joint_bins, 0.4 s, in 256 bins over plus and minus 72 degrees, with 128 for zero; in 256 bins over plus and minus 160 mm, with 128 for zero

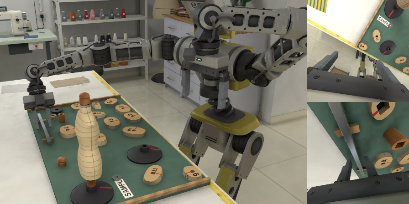R joints 85 42 -95 37 -56 78 95, 593 -357 34, 14 47 -87, -96 28 0, 36. L joints -31 135 49 93 128 -95 35, 419 274 287, 0 0 -100, 0 -100 0, 110. Torso joints 383. Base. Camera 1074 810 613, -62 -69 -38, -74 67 0

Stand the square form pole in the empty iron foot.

127 127 128 127 128 128 127 83 128 128 128 128 128 128 128 255 128 128 128 128
